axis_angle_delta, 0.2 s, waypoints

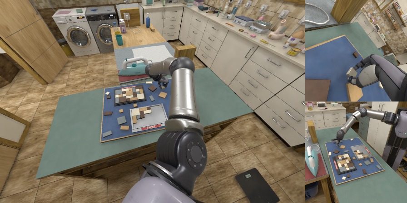R 351 -604 52, 0 0 -100, -69 -72 0, 10, tips 13 23 104, 12 56 105, 5 37 55, -8 34 49. Base. Head -57 52. Camera 92 -66 633, 34 -51 -79, -84 -55 0

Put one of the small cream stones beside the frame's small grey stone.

position: -0.7 7.9 0.6; rotation: 0.58 0.80 0.18 0.1; gripper: 0.0; thumb: 0.1 0.9 -0.3; index: 0.1 -0.9 -0.2; middle: 0.0 0.0 -0.1; ring: 0.0 0.0 0.0
base: 0.0 0.0 0.0
